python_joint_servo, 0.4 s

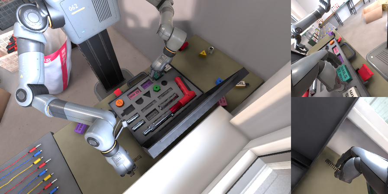R joints 36 47 -38 90 33 -64 44, 685 -260 72, 1 0 -100, 100 -6 1, 10, tips 17 33 123, 25 60 125, 6 58 125, -14 43 56. L joints 7 48 -22 129 74 -79 -43, 408 137 47, -1 0 -100, -1 100 0, 57, tips 17 -9 123, 27 -82 125, 6 -82 125, -14 -43 57. Torso joints 607. Base. Camera 793 -200 758, -39 24 -89, 63 77 -7
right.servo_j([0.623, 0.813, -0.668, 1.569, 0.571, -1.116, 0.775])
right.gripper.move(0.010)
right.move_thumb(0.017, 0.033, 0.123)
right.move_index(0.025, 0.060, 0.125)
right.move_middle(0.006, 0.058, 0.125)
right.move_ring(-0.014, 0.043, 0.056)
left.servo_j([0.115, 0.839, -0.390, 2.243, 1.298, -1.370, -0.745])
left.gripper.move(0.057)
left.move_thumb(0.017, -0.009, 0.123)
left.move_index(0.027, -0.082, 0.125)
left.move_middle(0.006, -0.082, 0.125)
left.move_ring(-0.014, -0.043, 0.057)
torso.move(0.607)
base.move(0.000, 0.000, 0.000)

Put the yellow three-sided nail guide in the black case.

right.servo_j([0.347, 0.982, -0.573, 1.984, 0.529, -1.186, 0.864])
right.gripper.move(0.000)
right.move_thumb(0.019, 0.046, 0.119)
right.move_index(0.024, 0.053, 0.122)
right.move_middle(0.006, 0.052, 0.121)
right.move_ring(-0.013, 0.043, 0.056)
left.servo_j([0.032, 0.902, -0.223, 2.304, 1.333, -1.364, -0.632])
left.gripper.move(0.051)
left.move_thumb(0.017, -0.013, 0.123)
left.move_index(0.027, -0.079, 0.125)
left.move_middle(0.006, -0.081, 0.125)
left.move_ring(-0.013, -0.040, 0.067)
base.move(0.000, 0.000, -0.001)
